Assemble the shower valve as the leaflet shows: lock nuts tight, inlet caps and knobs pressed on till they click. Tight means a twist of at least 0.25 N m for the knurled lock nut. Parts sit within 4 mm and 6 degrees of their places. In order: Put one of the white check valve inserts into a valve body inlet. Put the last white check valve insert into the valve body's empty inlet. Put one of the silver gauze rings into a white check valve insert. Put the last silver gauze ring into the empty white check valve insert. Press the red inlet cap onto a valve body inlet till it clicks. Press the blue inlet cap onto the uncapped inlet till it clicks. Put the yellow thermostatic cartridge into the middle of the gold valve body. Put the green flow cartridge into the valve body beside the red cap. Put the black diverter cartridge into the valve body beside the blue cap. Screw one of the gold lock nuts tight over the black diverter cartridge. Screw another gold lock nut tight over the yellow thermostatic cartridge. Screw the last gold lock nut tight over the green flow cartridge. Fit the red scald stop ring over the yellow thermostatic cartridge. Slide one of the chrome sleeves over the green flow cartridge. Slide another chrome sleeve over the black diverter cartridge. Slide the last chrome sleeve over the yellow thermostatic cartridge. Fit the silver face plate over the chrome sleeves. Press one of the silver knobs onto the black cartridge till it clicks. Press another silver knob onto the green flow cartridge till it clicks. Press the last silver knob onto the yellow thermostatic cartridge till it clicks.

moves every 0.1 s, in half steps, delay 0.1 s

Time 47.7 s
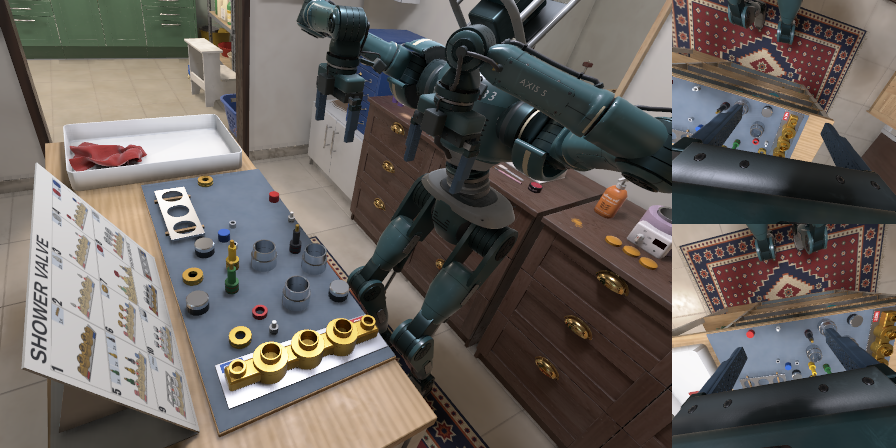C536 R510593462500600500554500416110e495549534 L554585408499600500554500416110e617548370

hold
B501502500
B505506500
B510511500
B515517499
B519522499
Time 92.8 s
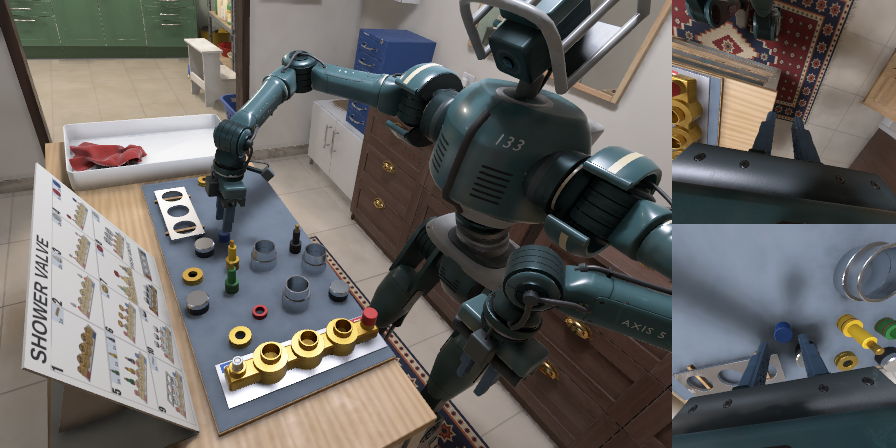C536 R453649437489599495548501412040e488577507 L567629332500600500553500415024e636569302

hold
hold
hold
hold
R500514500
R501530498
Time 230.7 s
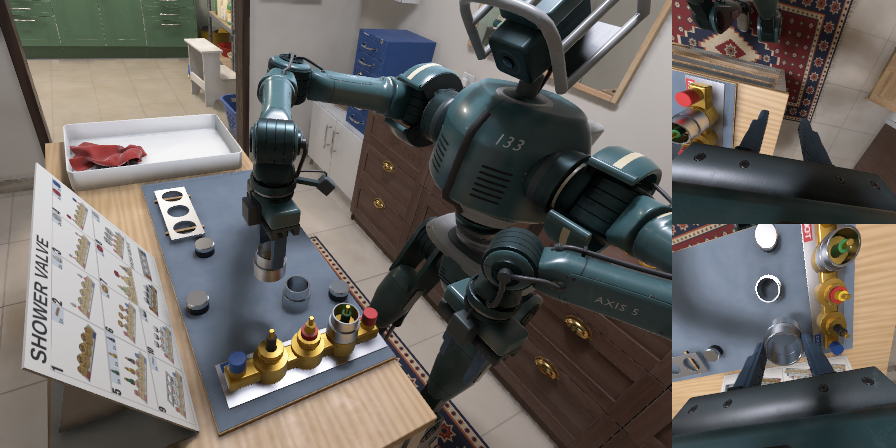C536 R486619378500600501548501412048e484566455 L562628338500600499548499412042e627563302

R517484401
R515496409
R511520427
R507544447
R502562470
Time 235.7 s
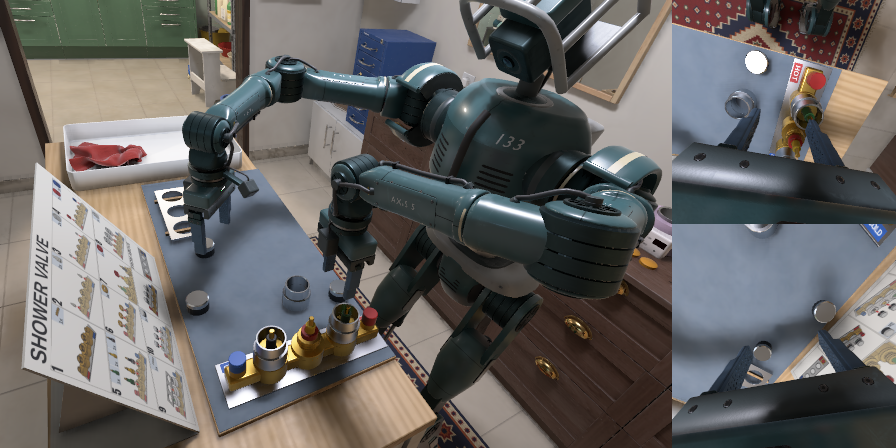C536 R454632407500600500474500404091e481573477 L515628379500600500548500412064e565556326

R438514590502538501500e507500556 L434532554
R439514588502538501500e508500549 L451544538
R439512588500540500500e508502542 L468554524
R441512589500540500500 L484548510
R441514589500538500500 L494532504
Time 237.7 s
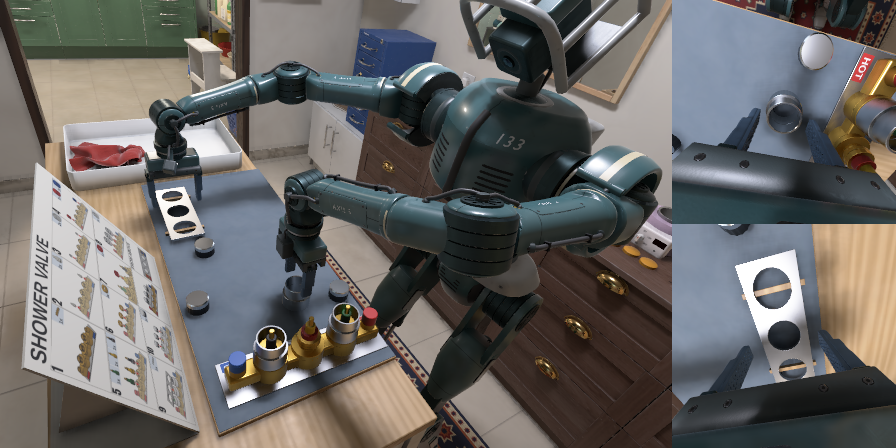C536 R422650457500600500412500452091e484580495 L499646393500600500548500412064e551570342

L500514500
hold
L500502500
hold
hold
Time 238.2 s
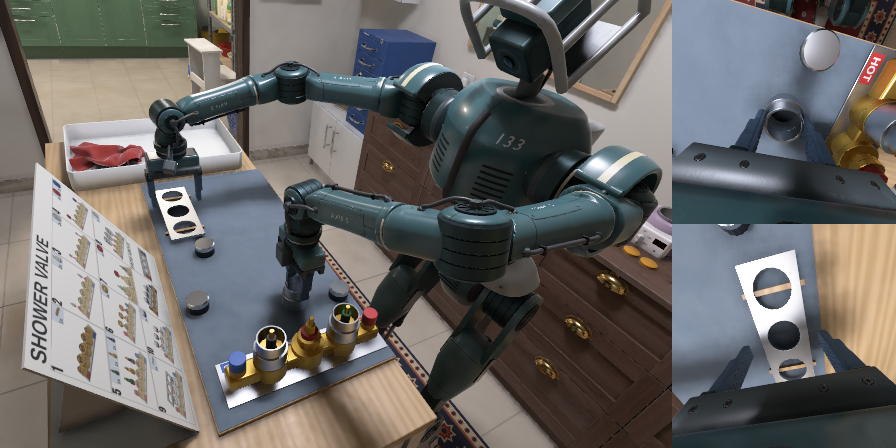C536 R422650457500600500412500452091e484580495 L499650393500600500548500412049e550572343

L500476500500500500492e504478497
L500450500e504466497
L500426496e508456493
L503418490e513456489
L503418477e519456481
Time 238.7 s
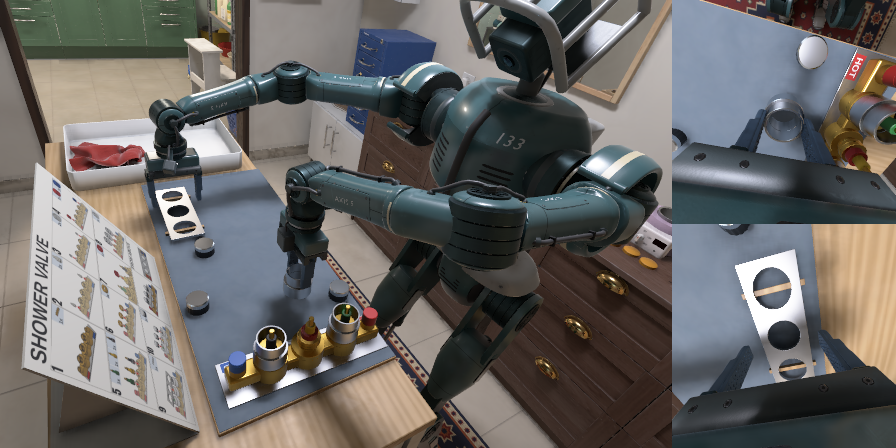C536 R422650457500600500412500452091e484580495 L499636392499600500548500412049e552563341

L507428465
L510440449
L513448435
L516454421
L517460414
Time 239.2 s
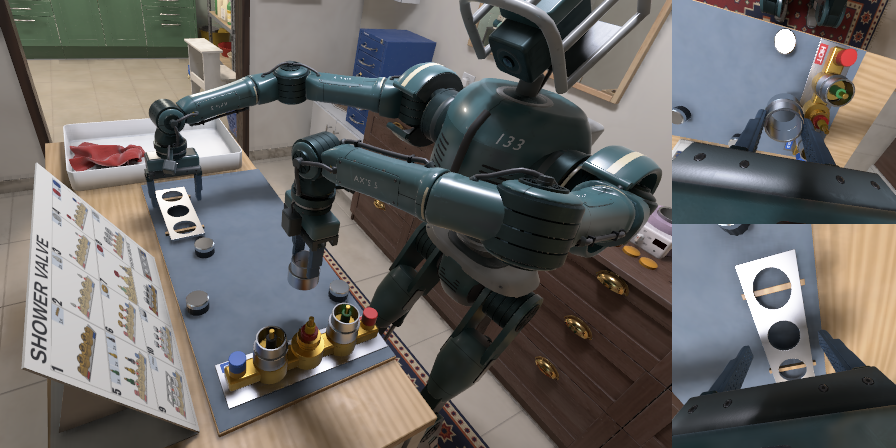C536 R422650457500600500412500452091e484580495 L502621379499600500548500412049e559557334

L516474421e545486456
L514492433e535492466
L510516449
L508536463
R500500500 L504552479
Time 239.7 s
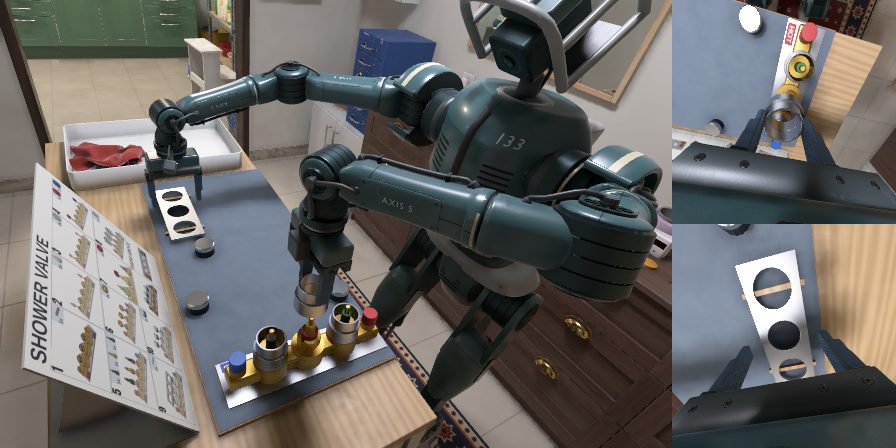C536 R422650457500600500412500452091e484580495 L505619361500600500548500412049e569555323

L503560490
L501550498
L500532500
L500514500
L500504500
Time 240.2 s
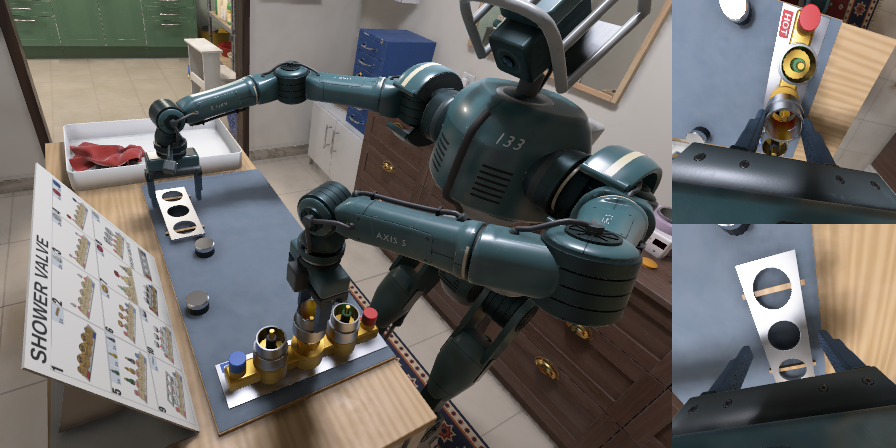C536 R422650457500600500412500452091e484580495 L506631359500600500548500412049e569562321

hold
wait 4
R500516500 L502504501
R499532502 L503510499
R499540502 L501518498
R498536499 L500520500
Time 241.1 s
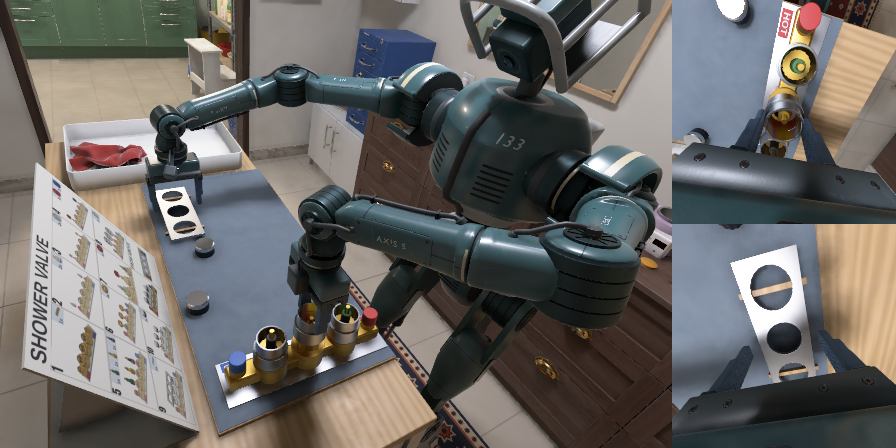C536 R422654457500600500412500452091e484582494 L506633359500600500548500412049e569562321

R501528498
R500516500499502502474
R500508500 L500500500
R500504500500500500500 L500500500e498492504
R500502500
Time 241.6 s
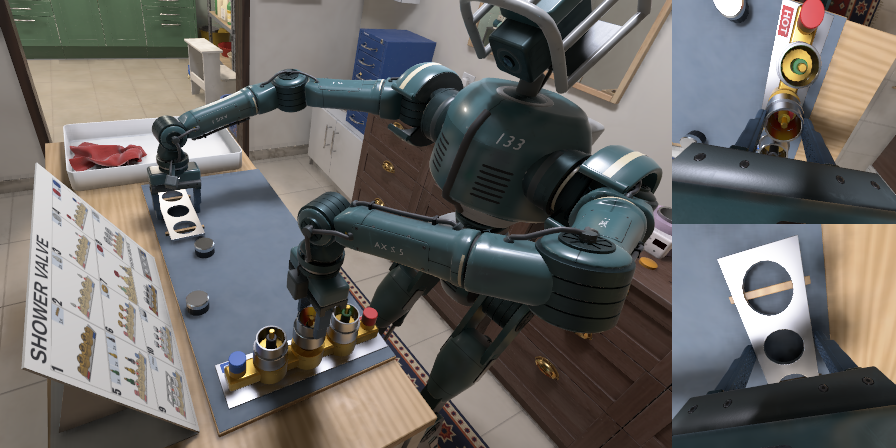C536 R422659457500600500412500453076e484584493 L506635359500600500548500412049e569564320

hold
hold
R500478500500494500500 L500510500
R501452498500488500500 L500522500
R505422494500480500500 L500526500
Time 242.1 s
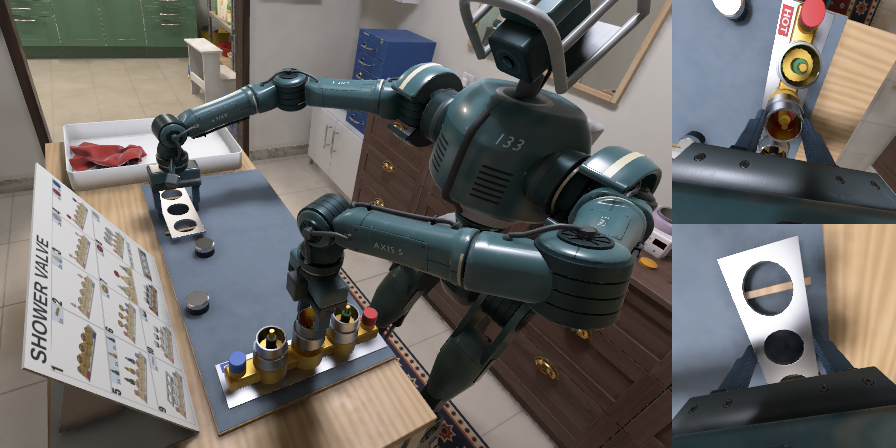C536 R422655457500600500414500449075e484583495 L506637359500600500548500412049e568564321

R515408483500474500500 L500522500
R533418463500470500500 L502514501
R551440445501468498500e501468507 L502506501500500500510
R562464431501466498500 L500502500
R569480423500466500500 L500498500
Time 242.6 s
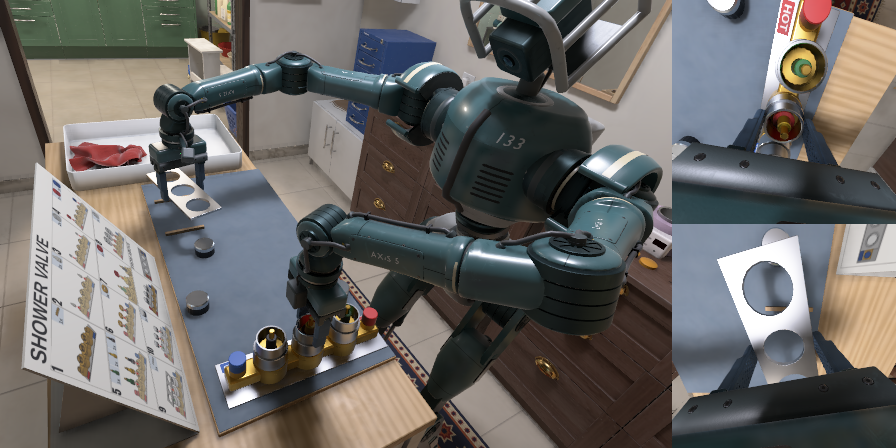C536 R430637448500600500429500429075e485575498 L506640359500600500548500412057e568565321

R572488420500468500500 L500498500
R571486419501468498500 L501494498
R571486419501468498500 L504474497
R571488419498466499500 L508454497
R571488422498466499500e493488461 L523446494
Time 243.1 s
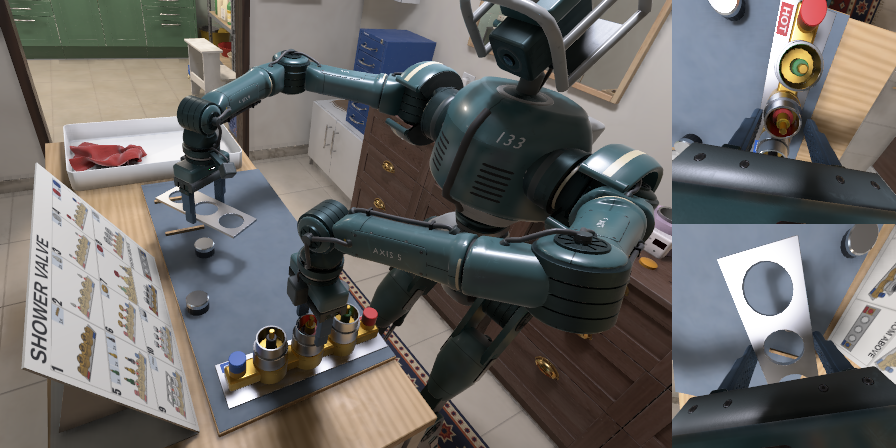C536 R448634426499600501454500411075e483573493 L506636359500600500548500412059e568564321

R571488422500466500500 L537450490
R570486421500468500500 L553462484e549470471
R571486419501468498500 L568474481
R572488420501468498500 L586488477
R572488420500466500500 L600496472
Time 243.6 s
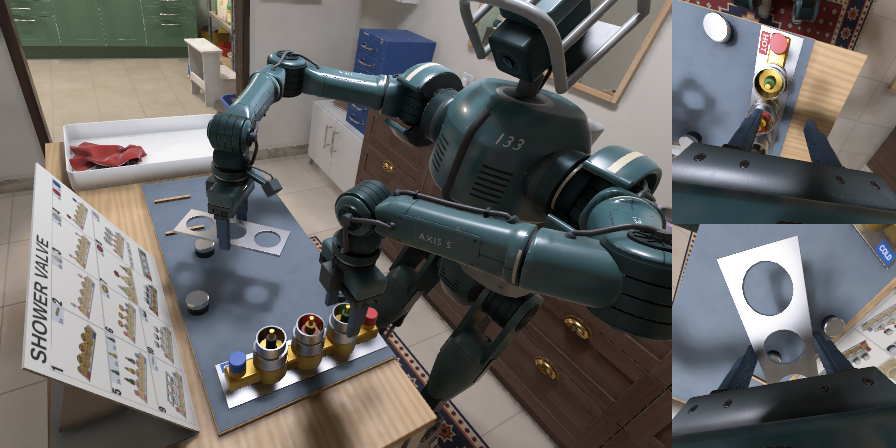C536 R467631405500600501483501401075e481571479 L520626355499600499548500412059e579557314

R571488419500466500500 L607500472
R570488421500468500500 L607500472
R570488421498468499500 L607500472
R570486421498466499500 L602498472e607510476
R570486421500468500500 L583498478e590508486
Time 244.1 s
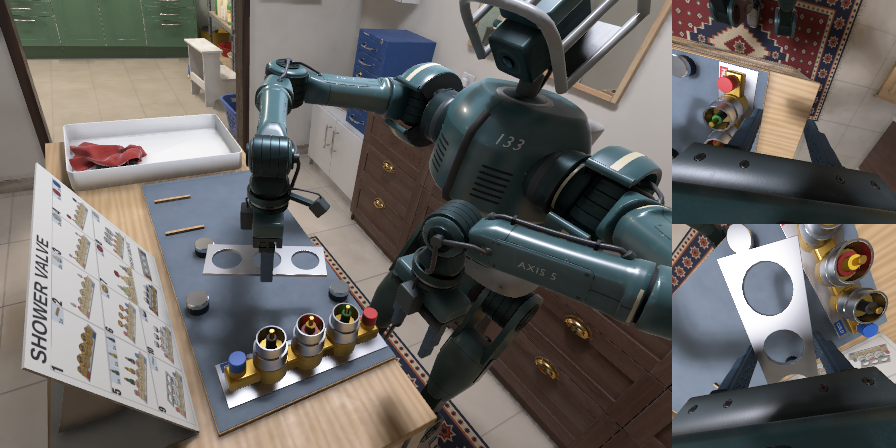C536 R486628383500600500514500401075e483570460 L548626348499600499548500412059e604558304

R570490421499468502500 L560500484501500498500e566508494
R567500422499468502500 L531500491
R564512427500470500500
R548532446500478500500
R528546467498486499500
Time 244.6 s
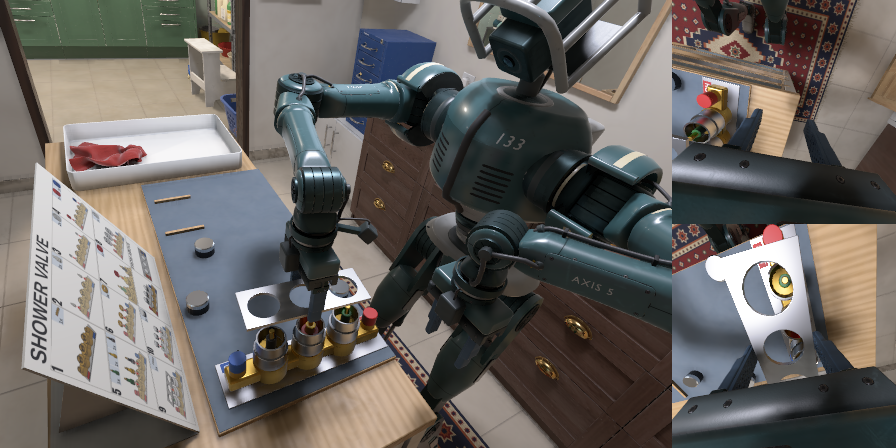C536 R504628363500600501542501409075e491570438 L559626345500600500548500412059e620560302

R512542486
R505528496
R500514500
R500504500
hold
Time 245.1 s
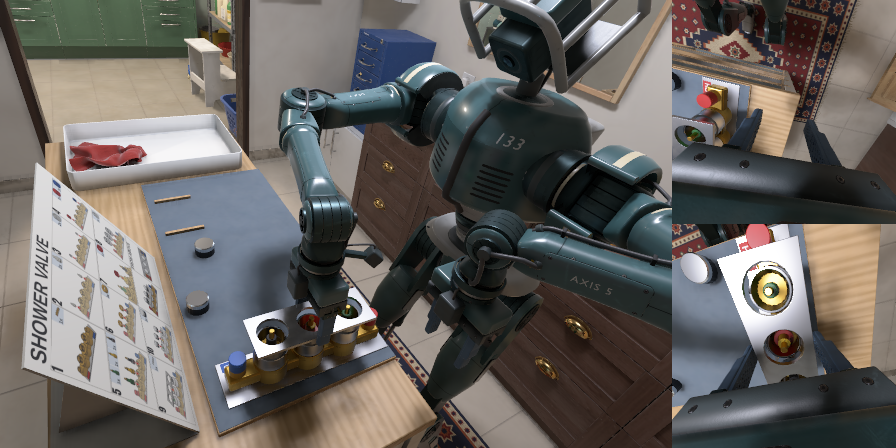C536 R506636360500600500545500411075e493575433 L558626345500600500548500412059e619560302

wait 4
R498502499
R499508497
R499514497
R500516500
R499512502
hold
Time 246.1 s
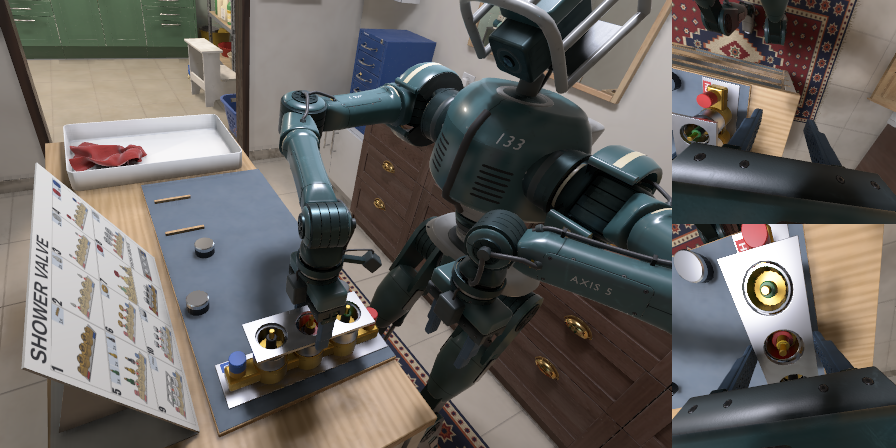C536 R506639359500600500545500411075e494576433 L558626345500600500548500412059e619560302

hold
R501500503
R501494503
R499492502
hold
R500504500
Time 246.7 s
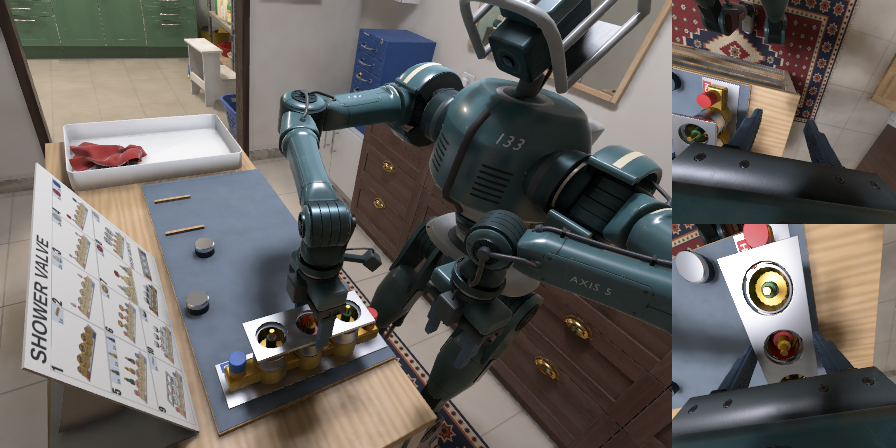C536 R506638360500600500545500411075e493576433 L558626345500600500548500412059e619560302

R500512500
hold
R500502500
hold
hold
R500508500
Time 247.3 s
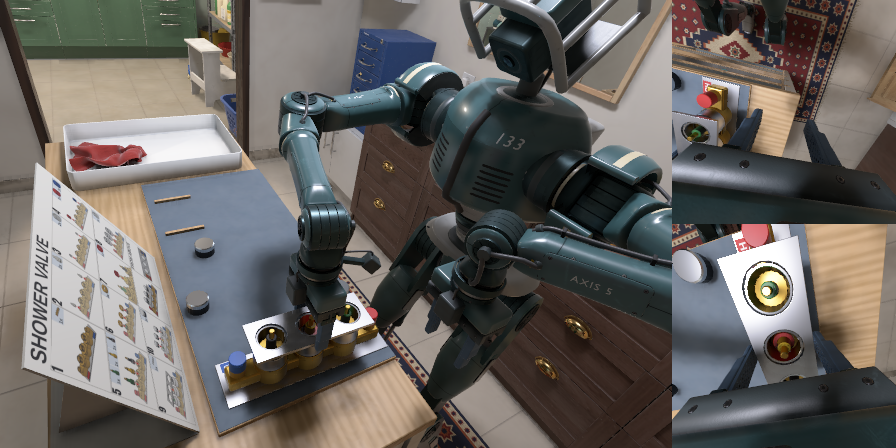C536 R506640360500600500545500411075e493576433 L558626345500600500548500412059e619560302

R500518500
R500522500
R500520500
R500512500
R500504500500500500515
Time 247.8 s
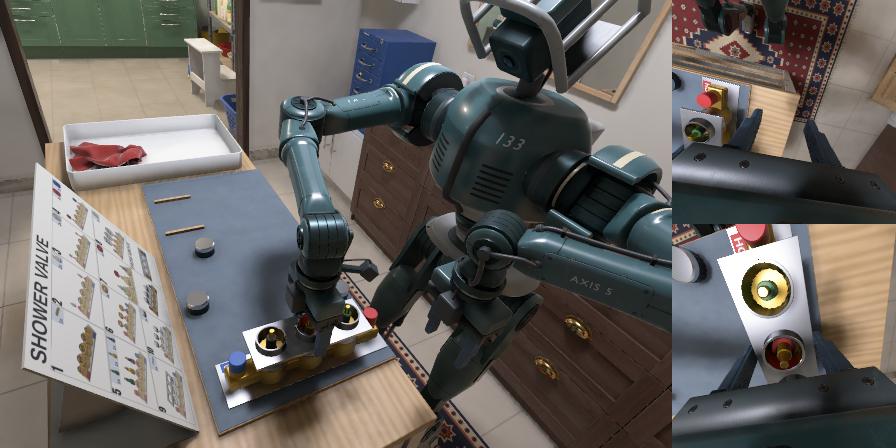C536 R506644360500600500545500411075e494579433 L558626345500600500548500412059e619560302

hold
R500500500
R500498500
R500494500
R500472500
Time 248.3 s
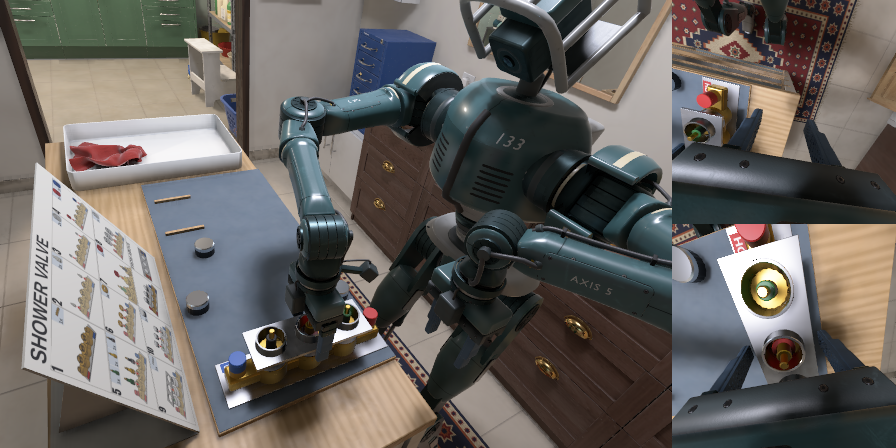C536 R506644360500600500545500411090e494579433 L558626345500600500548500412059e619560302

R499448502
R491434504
R479434510
R460450516500498500500
R442474524500498500467
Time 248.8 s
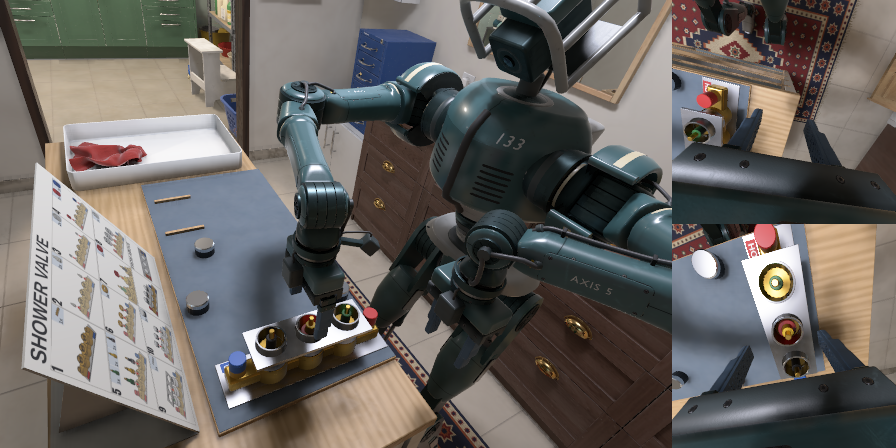C536 R503630361500600500545500411090e493572434 L558626345500600500548500412059e619560302

R425498533
R410514539
R402524542500498500500
R400526541
R402528542
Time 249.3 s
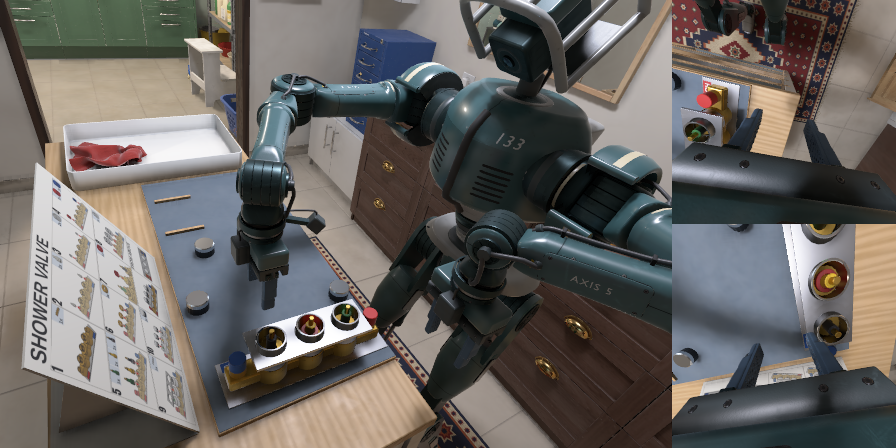C536 R478632372500600500547500412057e487573446 L558626345500600500548500412059e619560302

R401530544
R405532541499498502500
R412538536
R432546528
R454552519
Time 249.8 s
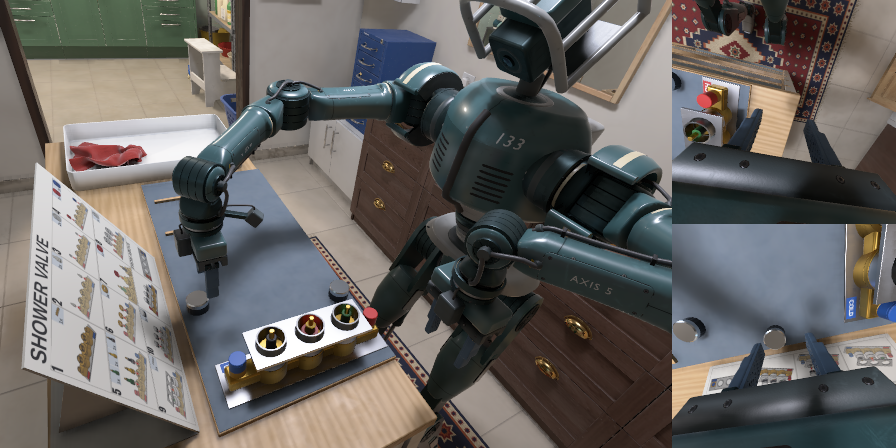C536 R455642382500600500547500412057e485579450 L558626345500600500548500412059e619560302

R477546510
R492532503
R498516499
hold
hold
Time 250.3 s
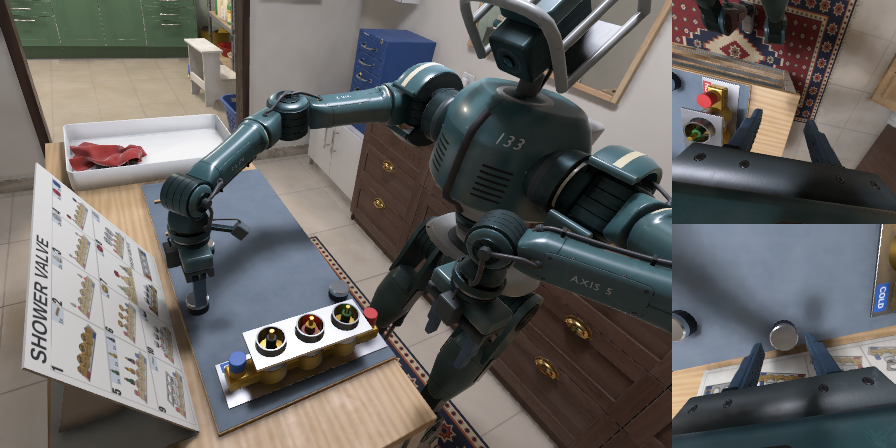C536 R452650384500600500547500412057e486583449 L558626345500600500548500412059e619560302

R500500500500498500500
R500500500
hold
hold
R500514500
R500530500
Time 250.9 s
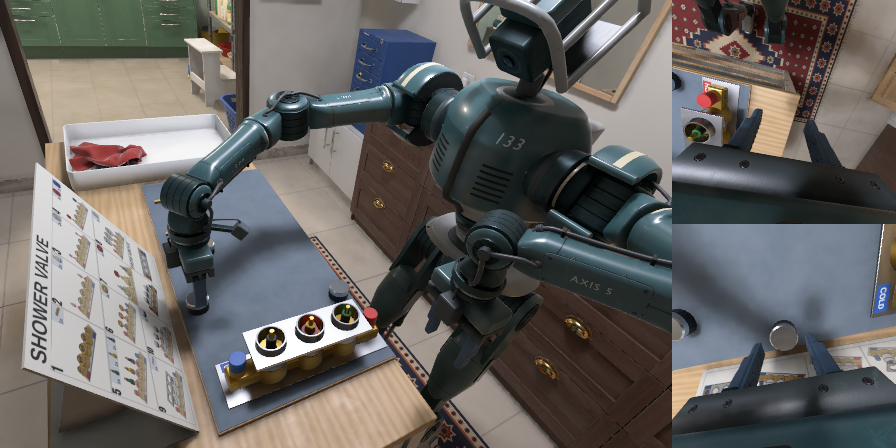C536 R452650384500600500548500412057e486583449 L558626345500600500548500412059e619560302

R502536501
R500532500
R500524500
R500514500500500500475
R500506500
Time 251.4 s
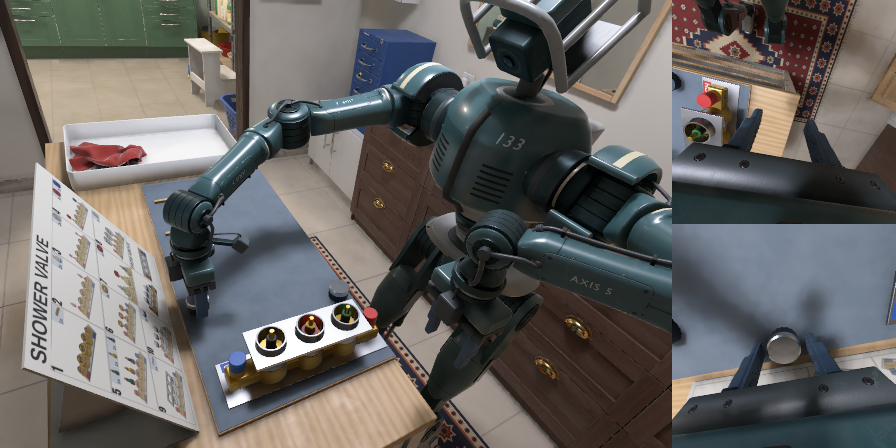C536 R452658384500600500548500412057e487587448 L558626345500600500548500412059e619560302

R500504500
hold
hold
hold
R500476500
R500448500
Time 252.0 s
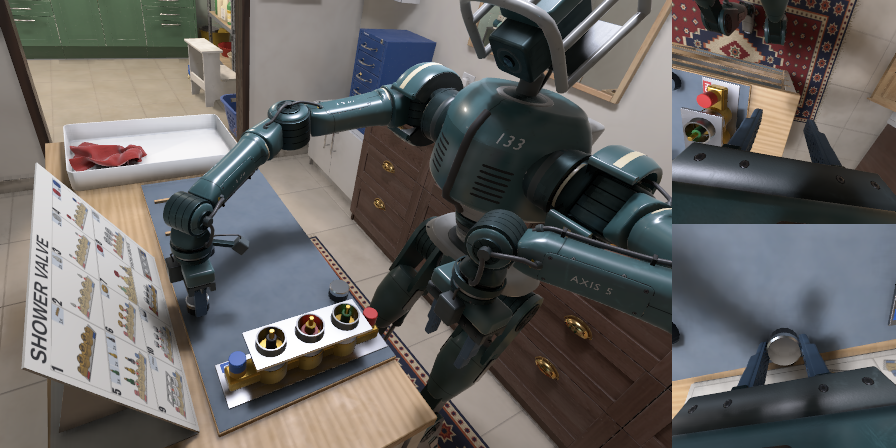C536 R452658384500600500548500412041e487587448 L558626345500600500548500412059e619560302

R505424496
R514420491
R526426480
R538438470
R556452457
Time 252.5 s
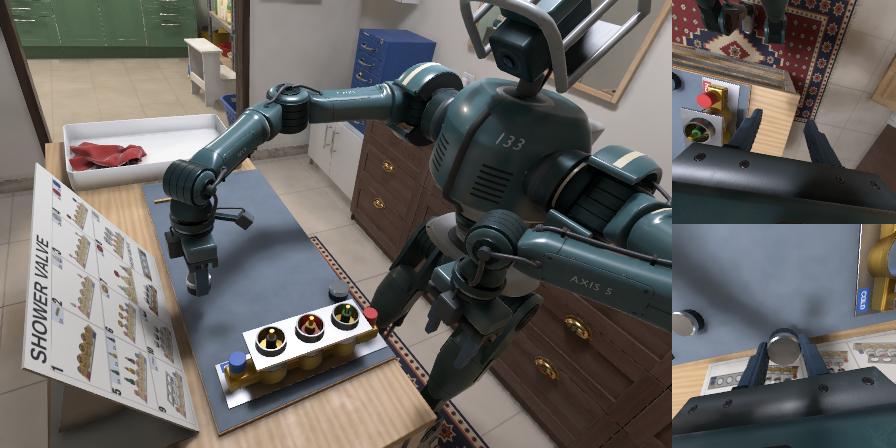C536 R455641382500600500548500412041e486578449 L558626345500600500548500412059e619560302

R568462447
R577468438e519476454
R581470434
R584472433
R583474435
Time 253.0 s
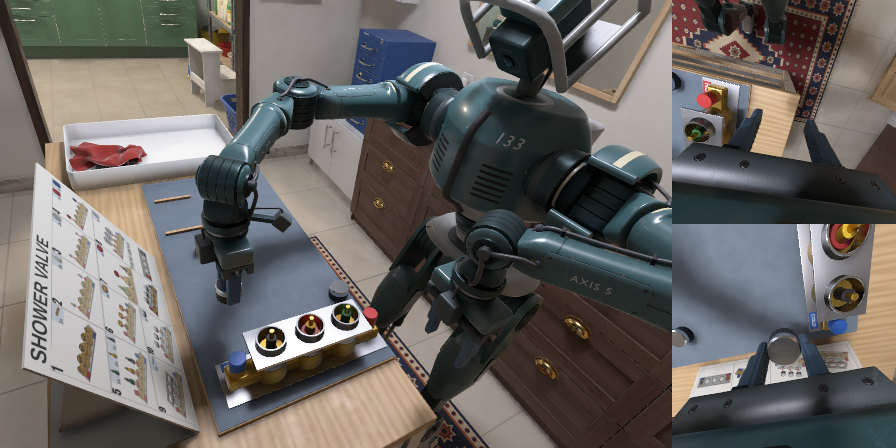C536 R472630367500600500548500412041e490572440 L558626345500600500548500412059e619560302

R575482442
R561496451
R540510466
R520518483
hold
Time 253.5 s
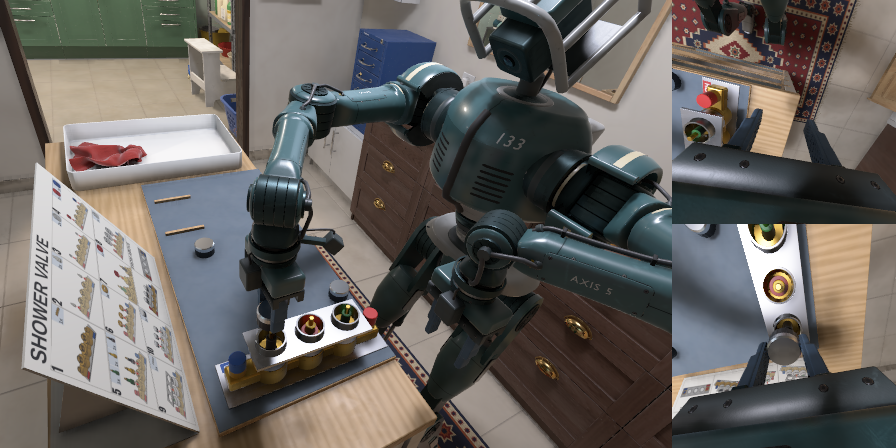C536 R490627353500600500548500412041e498571427 L558626345500600500548500412059e619560302

R500504500500500500500
hold
hold
R500500500
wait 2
R498504499
R498508499
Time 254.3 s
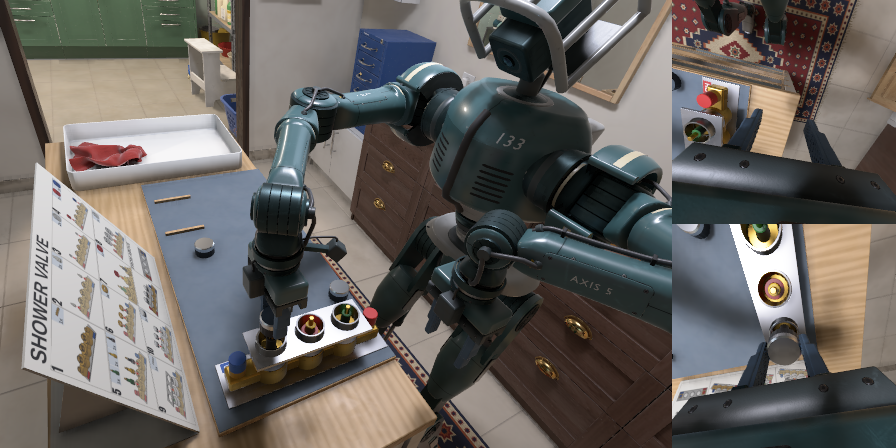C536 R491629352500600500548500412041e498572426 L558626345500600500548500412059e619560302

R498514499
R500516500
R500512500
hold
hold
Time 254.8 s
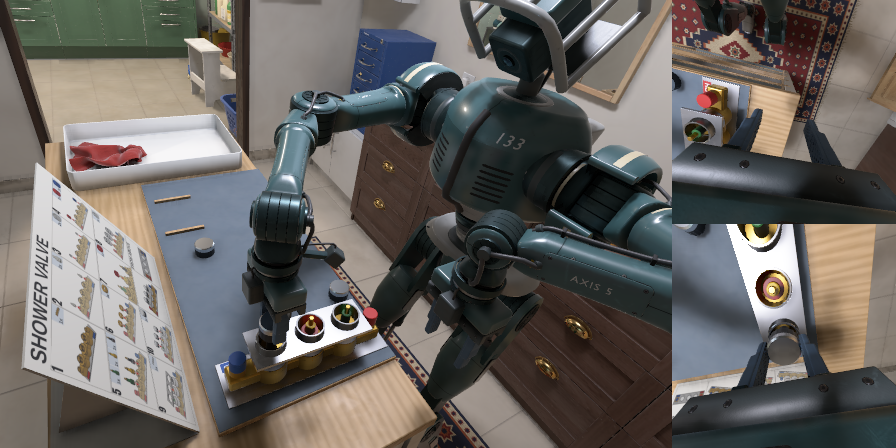C536 R490632352500600500548500412041e498573426 L558626345500600500548500412059e619560302

hold
R500514500
R500528500
R500532500
R500528500
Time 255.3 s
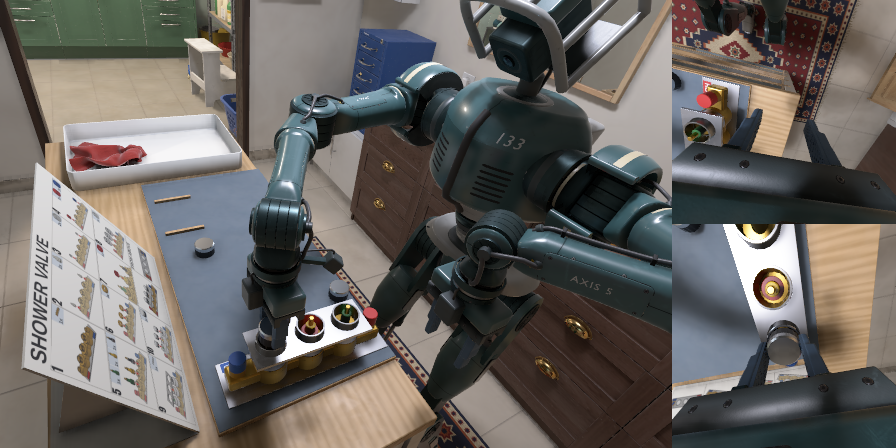C536 R490635352500600500548500412041e498575426 L558626345500600500548500412059e619560302

R500528500
hold
R502516501
R501506503
R502500501
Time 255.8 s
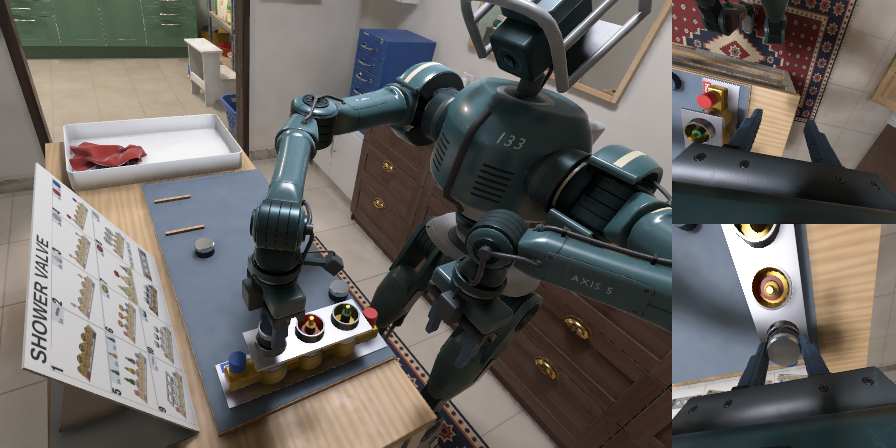C536 R490635352499600500548500412041e498575426 L559626345500600500548500412059e619560302

R502496501
hold
R502494501
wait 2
R500498500500500500513 L488506519
L472510542
R500500500 L456516563
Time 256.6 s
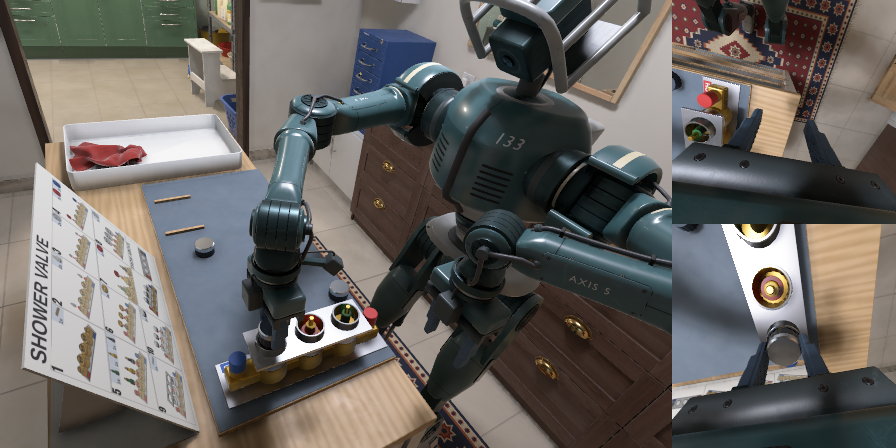C536 R490635352499600500548500412042e498575426 L557626346500600500548500412059e617560302

R500498500 L447520576
R499478502 L441522584e381490535
R497452505 L440520586e381494547
R489438517 L440520586e390500552
R482440531 L440520586
